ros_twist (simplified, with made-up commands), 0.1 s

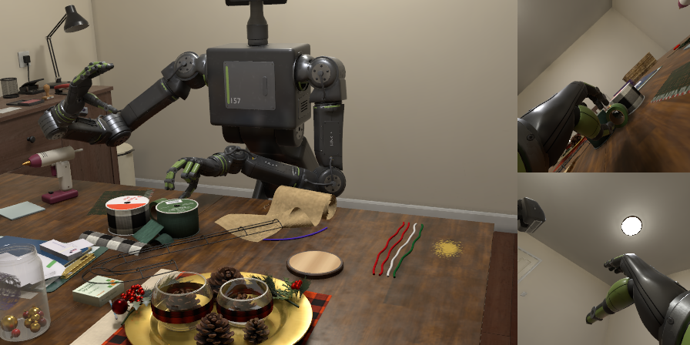R 430 -257 321, 0 100 1, 1 -1 100, 96, tips 15 -12 123, 21 106 124, 4 106 125, -13 107 122, -28 104 102. L 451 -69 61, 80 -12 -59, -54 29 -79, 34, tips 15 -22 124, 24 -72 125, 7 -72 125, -10 -40 66, -22 -40 60. Camera 1802 731 580, -88 -37 -29, -38 93 -3

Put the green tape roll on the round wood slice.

right_twist: {linear: {x: 0.000, y: 0.000, z: 0.000}, angular: {x: 0.00, y: 0.00, z: 0.00}}
right_gripper: {position: 0.096}
right_thumb: {thumb_x: 0.000, thumb_y: 0.000, thumb_z: 0.000}
right_index: {index_x: 0.000, index_y: 0.000, index_z: 0.000}
right_middle: {middle_x: 0.000, middle_y: 0.000, middle_z: 0.000}
right_ring: {ring_x: 0.000, ring_y: 0.000, ring_z: 0.000}
right_little: {little_x: 0.000, little_y: 0.000, little_z: 0.000}
left_twist: {linear: {x: 0.031, y: -0.008, z: -0.004}, angular: {x: 0.00, y: 0.00, z: 0.00}}
left_gripper: {position: 0.034}
left_thumb: {thumb_x: 0.000, thumb_y: 0.000, thumb_z: 0.000}
left_index: {index_x: 0.000, index_y: 0.000, index_z: 0.000}
left_middle: {middle_x: 0.000, middle_y: 0.000, middle_z: 0.000}
left_ring: {ring_x: 0.000, ring_y: 0.000, ring_z: 0.000}
left_little: {little_x: 0.000, little_y: 0.000, little_z: 0.000}
